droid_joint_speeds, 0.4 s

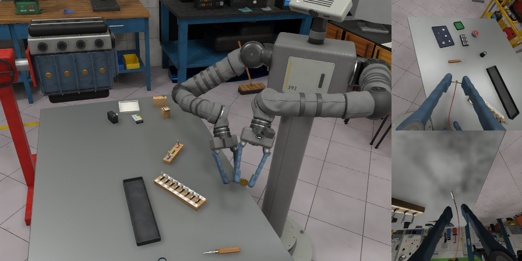R joints 21 54 -32 128 -151 75 -12, 510 -193 42, 54 41 -73, -66 75 -7, 24. L joints 97 -1 -96 78 -145 90 70, 657 -126 180, 60 -6 -79, 15 -97 19, 27. Camera 1464 -39 878, -80 -25 -55, -33 94 4

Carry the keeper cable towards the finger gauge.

[0.01, 0.00, 0.00, 0.00, 0.01, 0.00, 0.00, 1.00, 0.00, 0.00, 0.00, 0.00, 0.00, 0.00, 0.00, 0.83]
